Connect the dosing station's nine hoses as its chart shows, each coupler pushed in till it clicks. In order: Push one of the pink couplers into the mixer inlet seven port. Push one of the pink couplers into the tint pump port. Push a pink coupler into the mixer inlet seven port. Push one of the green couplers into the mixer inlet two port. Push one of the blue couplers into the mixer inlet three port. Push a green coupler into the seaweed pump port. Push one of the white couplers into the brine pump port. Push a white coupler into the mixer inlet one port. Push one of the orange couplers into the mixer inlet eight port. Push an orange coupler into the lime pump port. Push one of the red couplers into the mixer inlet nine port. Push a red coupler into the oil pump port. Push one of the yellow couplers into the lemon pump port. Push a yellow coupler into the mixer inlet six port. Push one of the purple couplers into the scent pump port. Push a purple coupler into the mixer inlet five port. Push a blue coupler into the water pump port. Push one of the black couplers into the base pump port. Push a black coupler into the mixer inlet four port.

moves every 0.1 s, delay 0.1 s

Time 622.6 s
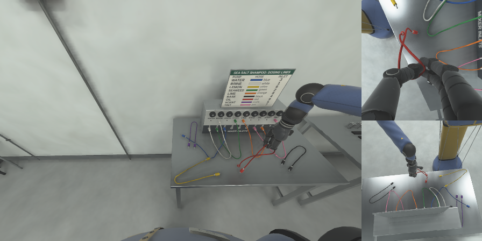C543 R636656357500600500539501592000t500497674i515503678m485504677e691540271

R518516498
R519517498
R518519498e504515490
R518520499
R518521498
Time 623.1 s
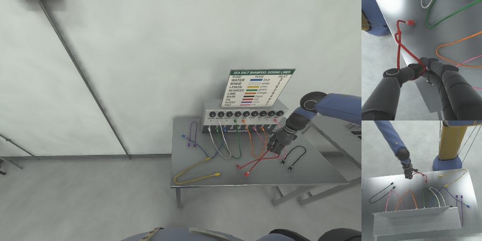C543 R646666357500600500539501592000t500497674i515503678m485504677e692546266

R518522499
R517523499e502511496
R516524499
R516525499
R515524500
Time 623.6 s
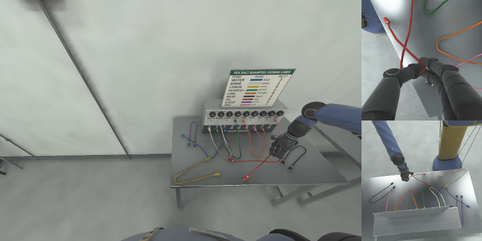C543 R657680356500600499540501592000t500497674i515503678m485504677e693551265

R515525499
R514526499
R513526499
R512525499
R511524499
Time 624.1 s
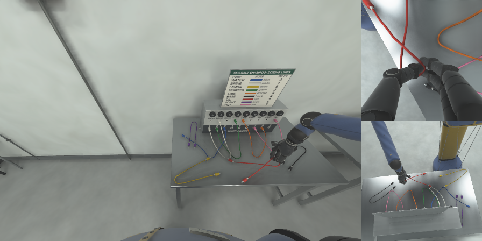C543 R665695357500600499539501592000t500497674i515503678m485504677e692554268

R509523499
R508523499
R507522499e498516504
R506520499
R507519498
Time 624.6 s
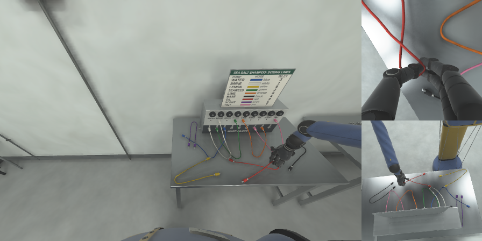C543 R671709357500600499539500592000t500497674i515503678m485504677e691560271

R505516500
R503513499
R502508499
R501503499
hold
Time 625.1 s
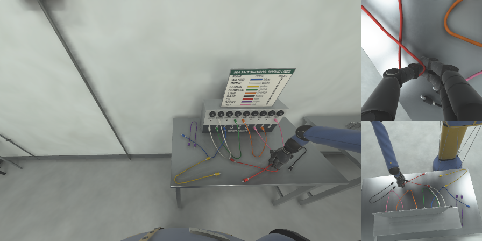C543 R674717357500600500539500592000t500497674i515503678m485504677e690562274

R499498499
hold
hold
R501498497500502500500
R503498496500504500500
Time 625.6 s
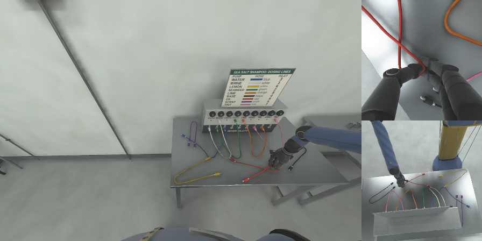C543 R674717357500600500539500592000t500497674i515503678m485504677e690562274

R505499494500507500500
R506499493500508500500
R507498493500509500500
R506498494500509500500
R504499494500507500500
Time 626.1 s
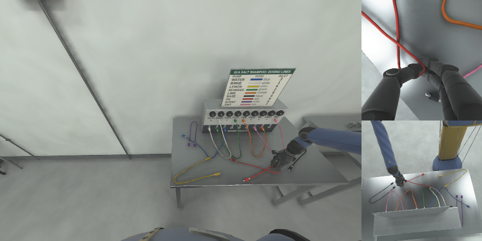C543 R678717354500600500552500585000t500497674i515503677m485504677e691562271

R503499495500505500500i500481490
Rt500512493i500489494m500490495
Rt500496499i500504498m500504499
Rt500485502i500514500m500513501
Rt500482503i500516501m500515502
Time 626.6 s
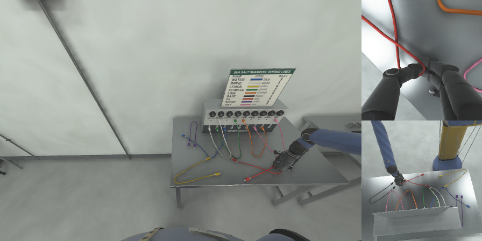C543 R679718353500600500557500582000t500496673i515504677m485505676e691562269

hold
Rm500506501
Rt500497501i500503501m500503501
Rt500499501
R499496499t500501500i500499500m500499500
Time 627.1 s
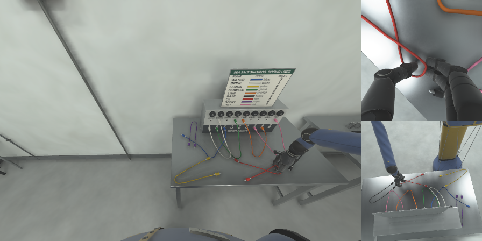C543 R679718353500600500557500582017t500479676i515519678m485519678e692562270

R499492499t500505499i500497499m500496499
R499487499t500501500i500499500m500499500
R499482499
R499478499e501494497
R499475499i500501500m500501500
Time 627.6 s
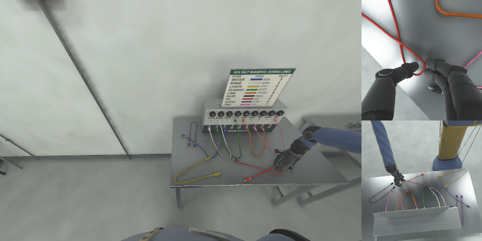C543 R679713353500600500557500582014t500481676i515518678m485517678e692561267

R499472500
R499471499
R499473499
R499478499
R499488499
